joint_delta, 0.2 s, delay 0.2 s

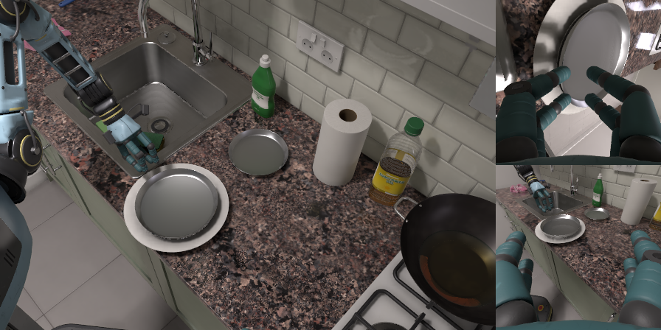R joints 46 34 -32 90 120 -78 28, 487 -45 257, -14 96 -23, 99 15 1, 112, tips 19 -66 131, 19 66 131, -19 66 131, -19 -66 131. L joints 11 141 -82 131 -143 -37 30, 247 424 95, 55 -38 -75, 62 -42 67, 17, tips 19 16 131, 19 -16 131, -19 -17 131, -19 16 131. Torso joints 772. Camera 569 -248 1023, -5 60 -80, 99 11 1

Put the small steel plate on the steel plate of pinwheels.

L412427641347522505630504t500502500i500498500m500498500r500502500
